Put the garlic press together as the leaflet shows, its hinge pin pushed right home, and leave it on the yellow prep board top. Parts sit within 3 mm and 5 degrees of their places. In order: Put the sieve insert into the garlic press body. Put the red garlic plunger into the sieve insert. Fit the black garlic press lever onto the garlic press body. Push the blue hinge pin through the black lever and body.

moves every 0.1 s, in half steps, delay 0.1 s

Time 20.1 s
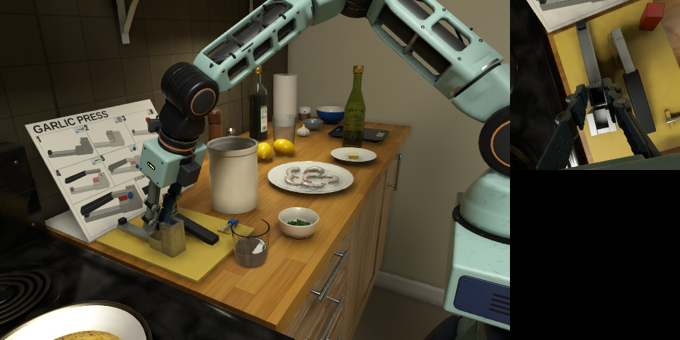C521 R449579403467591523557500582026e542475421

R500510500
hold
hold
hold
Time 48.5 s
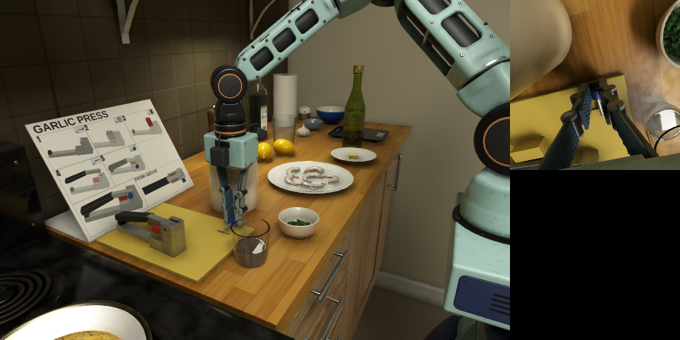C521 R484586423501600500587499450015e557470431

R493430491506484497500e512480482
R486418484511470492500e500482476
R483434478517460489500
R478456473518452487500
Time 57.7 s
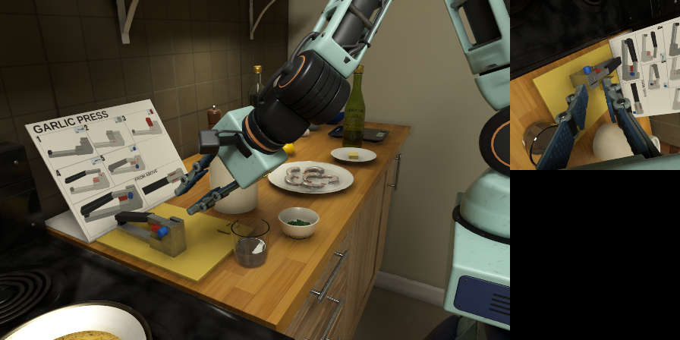C521 R470558386437567540445426538026e563451400

hold
hold
hold
hold
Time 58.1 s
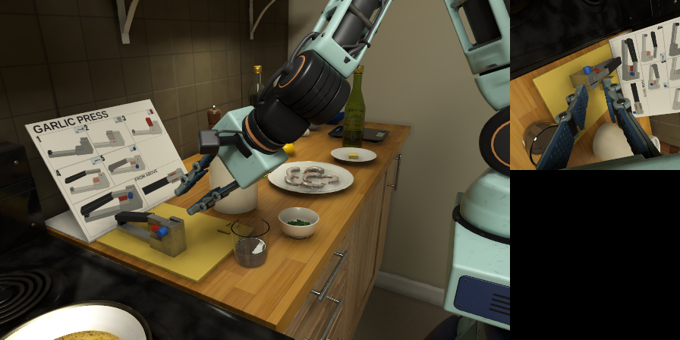C521 R470558386437567540445426538026e563451400

done
